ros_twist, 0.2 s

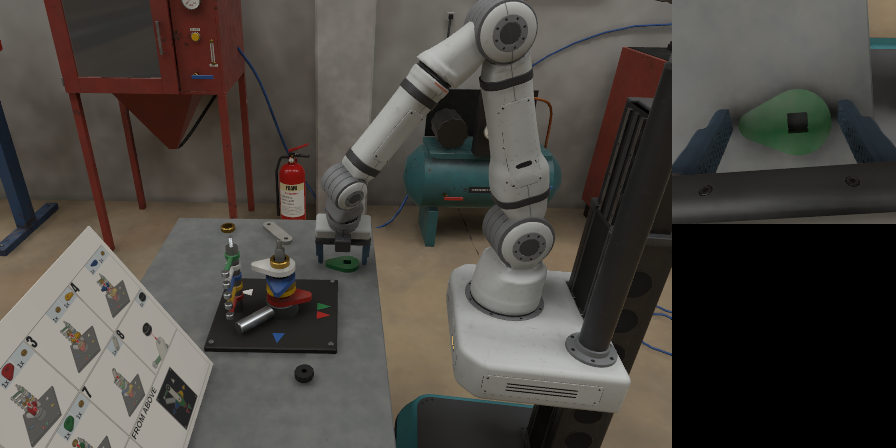R 416 -3 840, 4 -36 -93, -100 -10 -1, 85. Camera 314 931 1434, 11 -87 -48, -99 -13 1

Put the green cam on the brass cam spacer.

twist: {linear: {x: 0.000, y: -0.003, z: -0.014}, angular: {x: 0.00, y: 0.00, z: 0.00}}
gripper: {position: 0.085}
